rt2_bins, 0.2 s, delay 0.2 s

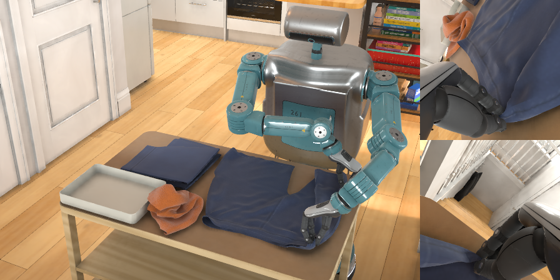R 366 207 836, 0 0 -100, 9 100 0, 0, tips 14 33 124, 21 47 124, 4 47 125. L 692 183 837, 21 0 -98, 0 100 0, 0, tips 16 -37 126, 23 -51 126, 5 -50 127. Base. Camera 1942 439 1829, -80 -38 -47, -43 91 0

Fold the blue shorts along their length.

0 129 127 150 128 128 128 255 128 128 128 128 128 128 128 128 128 127 123 137 127 126 128 255 128 128 128 128 128 128 128 128 128 128 128 128
